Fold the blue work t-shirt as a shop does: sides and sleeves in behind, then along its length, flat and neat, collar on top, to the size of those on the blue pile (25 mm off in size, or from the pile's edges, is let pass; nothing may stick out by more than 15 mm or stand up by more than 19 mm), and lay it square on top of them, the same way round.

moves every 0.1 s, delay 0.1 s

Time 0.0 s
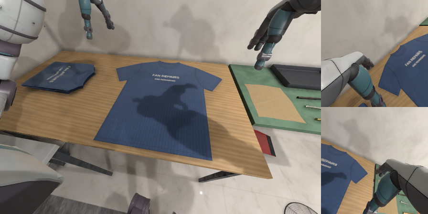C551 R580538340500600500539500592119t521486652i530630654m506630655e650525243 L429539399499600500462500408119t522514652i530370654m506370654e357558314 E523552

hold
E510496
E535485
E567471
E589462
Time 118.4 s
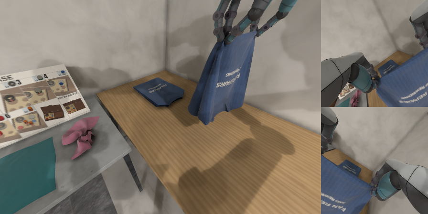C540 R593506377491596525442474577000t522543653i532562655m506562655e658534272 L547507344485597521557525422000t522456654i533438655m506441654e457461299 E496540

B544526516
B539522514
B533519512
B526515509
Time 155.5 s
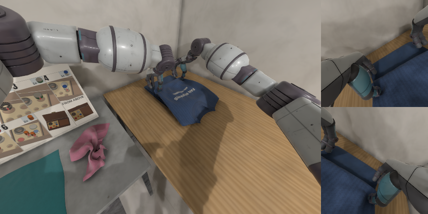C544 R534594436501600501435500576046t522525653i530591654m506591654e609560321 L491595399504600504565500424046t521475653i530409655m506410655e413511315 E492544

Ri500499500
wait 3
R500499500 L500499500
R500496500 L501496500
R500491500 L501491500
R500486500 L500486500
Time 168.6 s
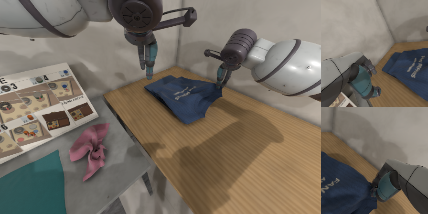C544 R583577381503600504564495577000t521541653i528561654m504560654e651549287 L487543349496598517522517404045t521475653i530409655m506409655e381488290 E492544

R495489505501498499500
R494486507501498499500
R493482509501497499500
R492478509501496499500
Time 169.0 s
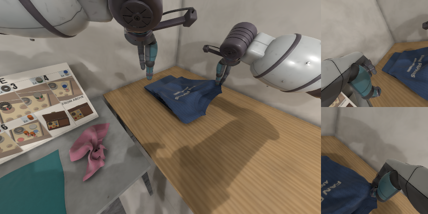C544 R581572383504600505561493579000t521541653i528561654m504560654e650549289 L487543349496598517522517404045t521475653i530409655m506409655e381488290 E492544

R491474510502495499500
R490473510502495499500
R491472510502496499500e493489510
R492472509502496499500
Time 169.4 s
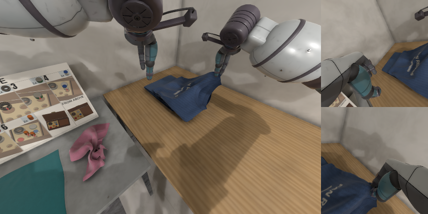C544 R577561388505600508555490583000t521541653i528561654m504560654e646547294 L487543349496598517522517404045t521475653i530409655m506409655e381489290 E492544

R493472508502495499500
R494473506502495499500
R495471506503495499500
R495471505503495499500
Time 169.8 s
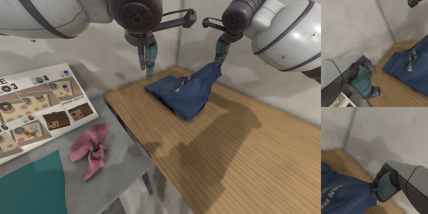C544 R574549391506599511549487586000t521541653i528561654m504560654e643543298 L487543349496598517522517404045t521475653i530409655m506409655e381489290 E492544

R497471504502495499500
R498472503502496499500e497487504
R499471502502496499500e499486502
R499470500503496499500
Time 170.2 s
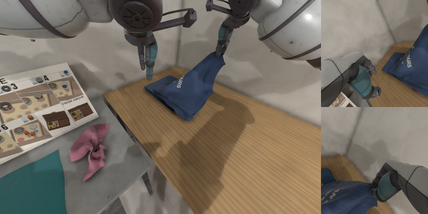C544 R572536393507599515543483589000t521541653i528561654m504560654e641538300 L487543349496598517522517404045t521475653i530409655m506409655e381488290 E492544

R500467499504497499500
R501465499504498499500
R502463499504498498500
R502461498504498498500e498485502
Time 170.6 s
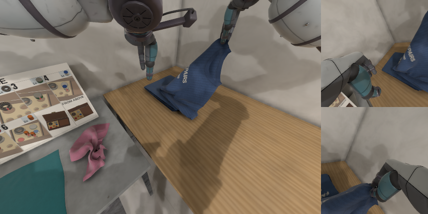C544 R573522393508598520539478590000t521541653i528561654m504560654e640533301 L487543349496598517522517404045t521475653i530409655m506409655e381489290 E492544

R502461497505498498500e498482501
R503461497505498498500
R503464497504498499500
R504468496504498499500
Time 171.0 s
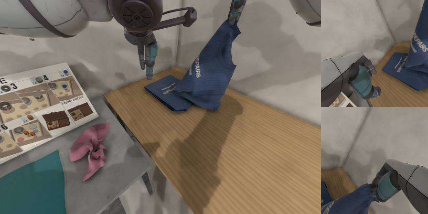C544 R574505392510596527535471589000t521541653i528561654m504560654e639526302 L487542349496598517522517404045t521475653i530409655m506409655e381488290 E492544

R504473496504498498500
R504478496504499498500
R504486496504499498500
R505492495504499499500
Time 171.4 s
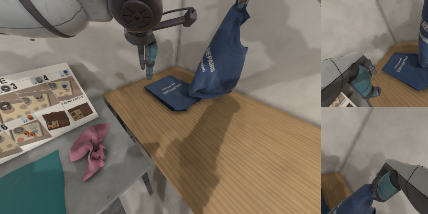C544 R576494391512594533532465588000t521541653i528561654m504560654e639522302 L487543349496598517522517404045t521475653i530409655m506409655e381488290 E492544

R507497493502501500500e509499491
R510499491501502500500
R512499489500503500500
R514500486499503500500 L500500500
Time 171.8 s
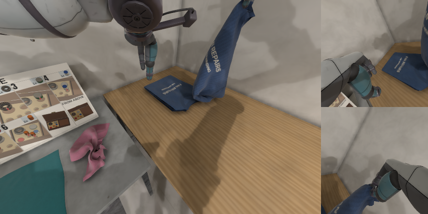C544 R579493387513593535533462586000t521541653i528561654m504560654e642522299 L487543349496598517522517404045t521475653i530409655m506409655e381489290 E492544

R517499484500503500500
R520499481500503500500
R523500478499503500500
R524500476499503500500
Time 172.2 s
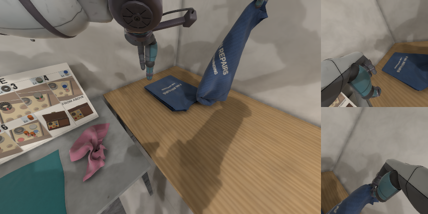C544 R587493380515593535537462585000t521541653i528561654m504560654e647523294 L487543349496598517522517404045t521475653i530409655m506409655e381489290 E492544

R526499474500503500500e519501475
R527499473500503500500e520500471
R529499471500503500500e520501469
R530499470499503500500e519503469
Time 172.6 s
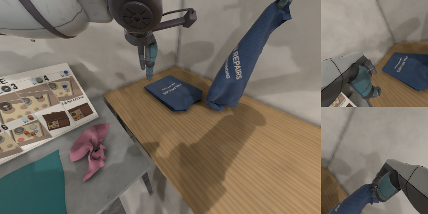C544 R599493369517592534541462583000t521541653i528561654m504560654e655524283 L487543349496598517522517404045t521475653i530409655m506409655e381489290 E492544

R530499470499503500500e518501467
R528499472e517502467
R524500476500502500500
R520500480499502500500
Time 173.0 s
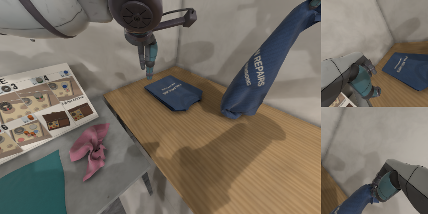C544 R611493356518592534544462582000t521541653i528561654m504560654e663525268 L487543349496598517522517404045t521475653i530409655m506409655e381489290 E492544

R515499485499502500500
R511500490
R506500495
R502499498
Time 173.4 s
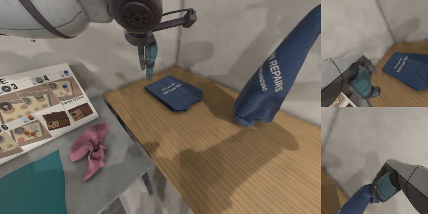C544 R617493350519593533545462581000t521541653i528561654m504560654e667526259 L487543349496598517522517404045t521475653i530409655m506409655e381489290 E492544

hold
hold
hold
hold
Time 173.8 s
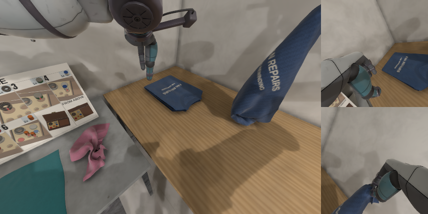C544 R618493350519593533545463581000t521541653i528561654m504560654e667526259 L487543349496598517522517404045t521475653i530409655m506409655e381489290 E492544

hold
hold
hold
E496499
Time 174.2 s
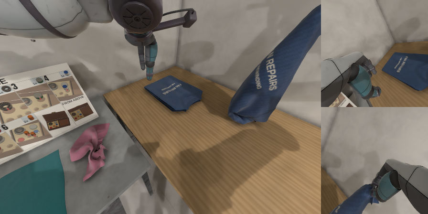C544 R618493350519593532545463581000t521541653i528561654m504560654e667526259 L487543349496598517522517404045t521475653i530409655m506409655e381489290 E492544

E476495
E446488
E418482
E407480
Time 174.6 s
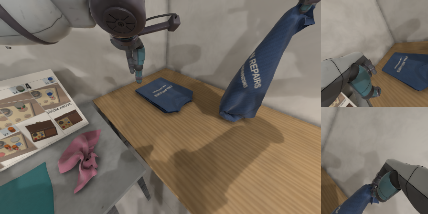C542 R601494364514593535535463586000t521541653i528561654m504560654e662527280 L471544346494598516534517408045t521475653i530409655m506409655e375489274 E485542

E418482
E448488
hold
hold
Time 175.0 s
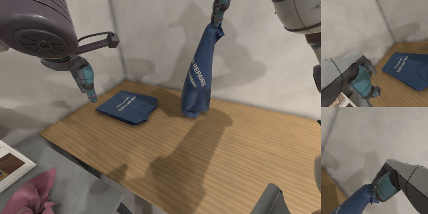C538 R553495388503593537506463593000t521541653i528561654m504560654e637528328 L436545331489598514561517423045t521475653i530409655m506409655e367491231 E466538

hold
hold
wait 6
R500495499
R499490499502501500500
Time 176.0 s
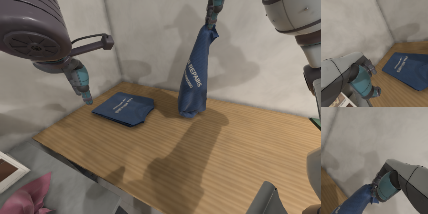C538 R550495389502593537504463593000t521541653i528561654m504560654e635528330 L434545329489598513563517424045t521475653i530409655m506409655e367491229 E465538

R498484499503501500500
R498479499503501500500
R497473498504501500500
R496469497505502499500e482488513
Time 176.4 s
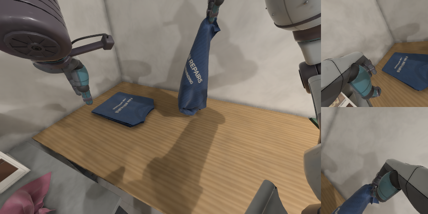C538 R550489389502591540505460591000t521541653i528561654m504560654e632527333 L434545329489598513563517424045t521475653i530409655m506409655e367491229 E465538

R495467497505502499500e482487513
R495467497505502499500e486481508
R494468497506502500500e490477503
R494468496506502500500e492476501
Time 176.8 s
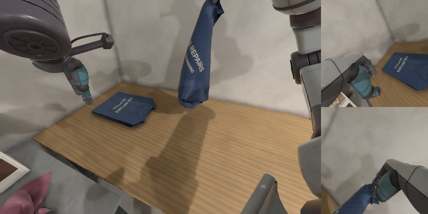C538 R548475388504588547507453588000t521541653i528561654m504560654e625520338 L434545329489598513563517424045t521475653i530409655m506409655e367491229 E465538

R494468496506502499500e492475500
R493468497506502499500e492476500
R493470496506502499500e491476499
R492470496506502499500e491477499
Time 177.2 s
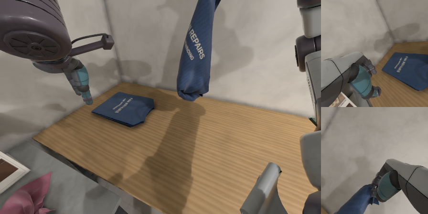C538 R546461387506584554509446584000t521541653i528561654m504560654e621510339 L434545329489598513563517424045t521475653i530409655m506409655e367491229 E465538

R492470496506503499500e490477499
R490470495506503499500e489477499
R489471495506503499500e489477498
R488471494507502499500e489478498
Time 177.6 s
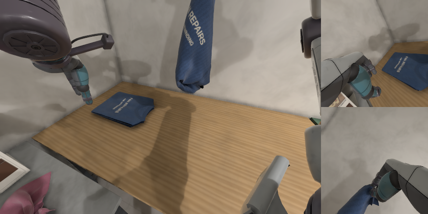C538 R542447385510579560512439578000t521541653i528561654m504560654e616499338 L434545329489598513563517424045t521475653i530409655m506409655e367491229 E465538

R489471494507502499500e488479498
R489472495506502499500e487481499
R489477496506502500500
R490481497505502500500
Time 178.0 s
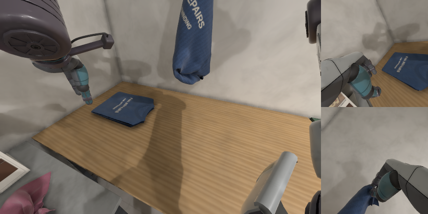C538 R537434383513573567513432572000t521541653i528561654m504560654e611489337 L434545329489598513563517424045t521475653i530409655m506409655e367491229 E465538

R493486499504501499500
R496490499
R499495499502500500500
hold
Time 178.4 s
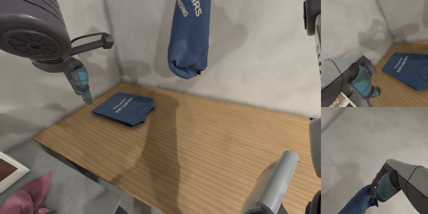C538 R534428382515570570514428568000t521541653i528561654m504560654e607485338 L434545329489598513563517424045t521475653i530409655m506409655e367491229 E465538

hold
hold
hold
hold
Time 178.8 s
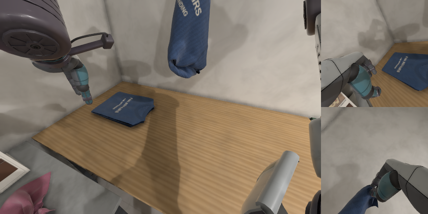C538 R534427382515569571514427567000t521541653i528561654m504560654e607486338 L434545329489598513563517424045t521475653i530409655m506409655e367491229 E465538

hold
hold
hold
hold
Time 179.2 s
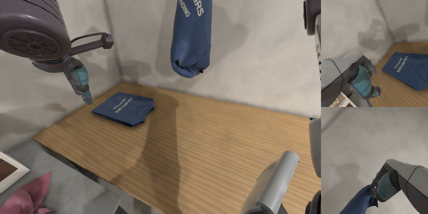C538 R534427382515569571514427567000t521541653i528561654m504560654e607486338 L434545329489598513563517424045t521475653i530409655m506409655e367491229 E465538

hold
hold
hold
hold
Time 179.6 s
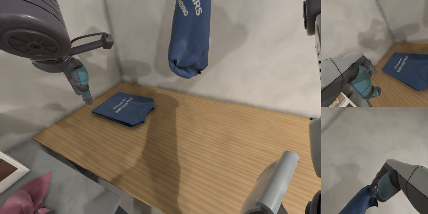C538 R534427382515569571514427567000t521541653i528561654m504560654e607486338 L434545329489598513563517424045t521475653i530409655m506409655e367491229 E465538

hold
hold
hold
hold
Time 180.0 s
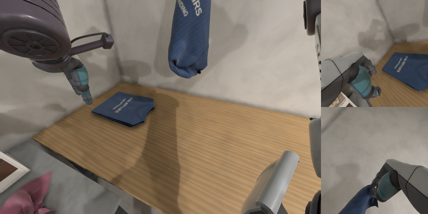C538 R534427382515569571514427567000t521541653i528561654m504560654e607486338 L434545329489598513563517424045t521475653i530409655m506409655e367491229 E465538

hold
hold
hold
hold
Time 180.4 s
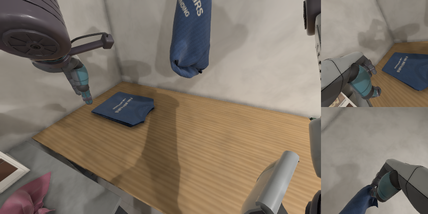C538 R534427382515569571514427567000t521541653i528561654m504560654e607486338 L434545329489598513563517424045t521475653i530409655m506409655e367491229 E465538

hold
hold
hold
hold
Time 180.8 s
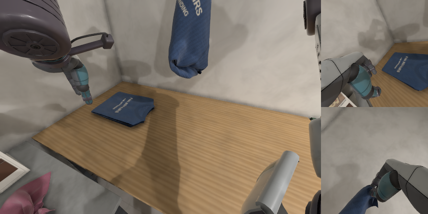C538 R534427382515569571514427567000t521541653i528561654m504560654e607486338 L434545329489598513563517424045t521475653i530409655m506409655e367491229 E465538

hold
E497492
E490468
E480435
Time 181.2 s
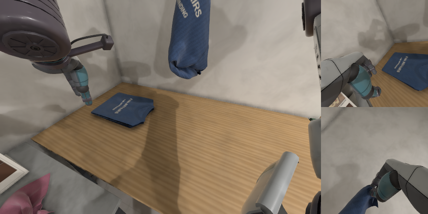C537 R533428382514569571514427567000t521541653i528561654m504560654e606486338 L433545329489598513563517424045t521475653i530409655m506409655e367491228 E465537

E471406
E468394
E471404
E480433
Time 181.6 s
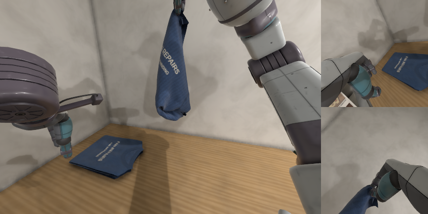C515 R515437383506569572506427569000t521541653i528561654m504560654e592495347 L422554318487598512572517432045t521475653i530409655m506409655e368500210 E458515

hold
hold
hold
hold
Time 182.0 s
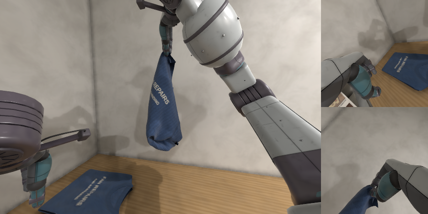C505 R507441383502569572502427569000t521541653i528561654m504560654e586499352 L417558313487598511575517436045t521475653i530409655m506409655e369504203 E455505

hold
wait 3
R500555499499501500500e525523502
R500612498e548548502
R502607500e541547501
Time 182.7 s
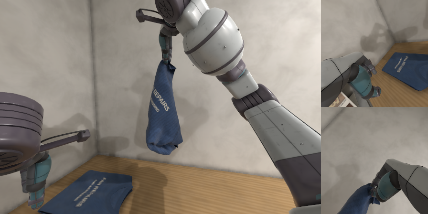C505 R506457383503569572503428569000t521541653i528561654m504560654e590503353 L417559313487598512575517436045t521475653i530409655m506409655e369505203 E455505

R502553501
R499482499
R497414498
R497384498500499500500e452449499
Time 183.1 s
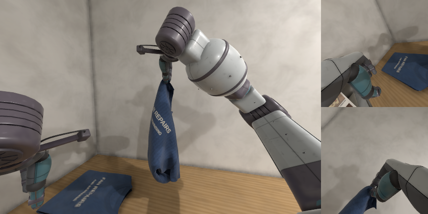C505 R507468383503569572503428569000t521541653i528561654m504559654e598513352 L417558313487598511575517436045t521475653i530409655m506409655e368504202 E455505

R499422498e465467499
R500483501e492494500
R502555503501501500500e527524501
R503608502e548547501
